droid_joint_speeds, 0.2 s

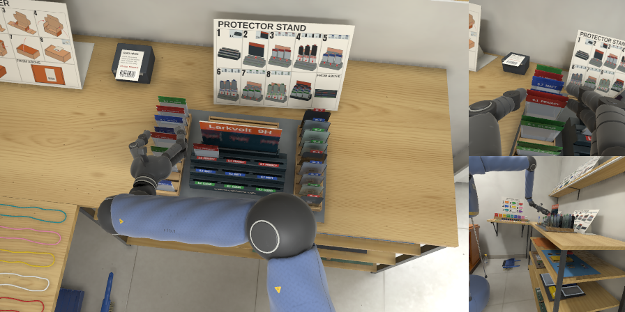R joints 114 -5 -128 90 -71 -39 -77, 980 92 1024, 88 -20 -42, -16 -98 14, 73, tips 0 -49 177, 15 45 178, -15 48 178. Torso joints 643. Base. Camera 447 -66 2200, 36 -3 -93, -10 -100 0

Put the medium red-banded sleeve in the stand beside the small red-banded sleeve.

[0.25, 0.13, 0.15, 0.13, -0.07, 0.15, -0.10, 0.61, 0.000, 0.000, 0.000, 0.000, 0.000, 0.000, 0.000, 0.000, 0.000, 0.000, 0.000, 0.000, 0.00]
